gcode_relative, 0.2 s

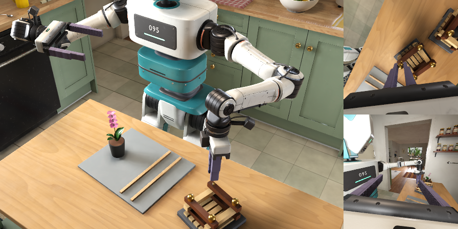R 412 -54 382, -37 93 -7, 93 35 -13, 128. L 446 464 128, 1 0 -100, 72 69 1, 20. Base. Camera 1130 837 952, -62 -48 -61, -61 80 -1

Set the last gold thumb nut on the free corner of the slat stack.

T2 G91 G1 X0.1 Y2.3 Z-14.1 A-0.3 B0.6 C1.1 S0.0
